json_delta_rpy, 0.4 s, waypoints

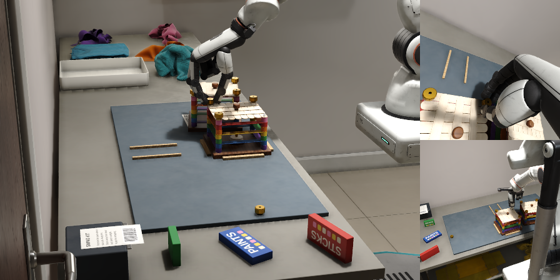R 617 -86 139, 0 0 -100, 92 -39 -1, 12, tips 20 50 176, 33 82 178, 9 84 178, -15 61 79, -31 59 72. Base. Camera 981 1706 711, -18 -92 -36, -98 20 0

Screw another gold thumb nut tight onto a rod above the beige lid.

{"arm": {"position": {"x": 1.0, "y": -0.3, "z": 0.2}, "rotation": {"roll": -0.1, "pitch": 0.1, "yaw": -25.7}, "grip": 0.00, "thumb": {"thumb_x": 4.0, "thumb_y": 15.2, "thumb_z": -4.9}, "index": {"index_x": -1.3, "index_y": -7.6, "index_z": -3.0}, "middle": {"middle_x": -0.1, "middle_y": -7.7, "middle_z": -3.0}, "ring": {"ring_x": -0.3, "ring_y": 0.2, "ring_z": -0.2}, "little": {"little_x": 0.7, "little_y": -0.3, "little_z": 0.5}}, "base": {"forward": -0.1, "left": 0.0, "turn_left": 0.0}}
